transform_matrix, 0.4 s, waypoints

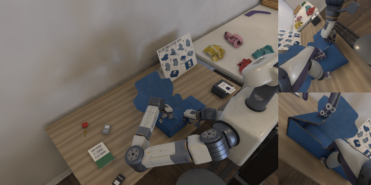R 357 -68 30, 11 2 -99, 99 9 11, 0, tips 16 36 123, 21 48 125, 4 48 122, -12 46 121, -27 48 109. L 425 76 125, 0 9 -100, 1 100 9, 53, tips 15 -13 124, 21 -80 125, 4 -82 125, -13 -85 122, -28 -86 109. Base. Camera -38 720 1169, 52 -47 -72, -66 -75 1
right matrix: -0.094 0.989 0.110 0.357 0.996 0.093 0.016 -0.068 0.006 0.111 -0.994 0.030; gripper: 0.000; thumb: 0.016 0.036 0.123; index: 0.021 0.048 0.125; middle: 0.004 0.048 0.122; ring: -0.012 0.046 0.121; little: -0.027 0.048 0.109
left matrix: -1.000 0.009 0.001 0.425 0.010 0.996 0.089 0.076 0.000 0.089 -0.996 0.125; gripper: 0.053; thumb: 0.015 -0.013 0.124; index: 0.021 -0.080 0.125; middle: 0.004 -0.082 0.125; ring: -0.013 -0.085 0.122; little: -0.028 -0.086 0.109
base: 0.000 0.000 0.000

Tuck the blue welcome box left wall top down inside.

right matrix: -0.091 0.991 0.100 0.358 0.996 0.091 0.010 -0.069 0.001 0.100 -0.995 0.018; thumb: 0.019 0.063 0.111; index: 0.019 0.032 0.117; middle: 0.005 0.044 0.120; ring: -0.011 0.044 0.119
left matrix: -1.000 0.010 -0.001 0.428 0.010 0.996 0.089 0.070 0.002 0.089 -0.996 0.116; gripper: 0.061; thumb: 0.015 -0.010 0.124; index: 0.021 -0.086 0.125; middle: 0.004 -0.086 0.125; ring: -0.013 -0.084 0.122; little: -0.028 -0.087 0.109
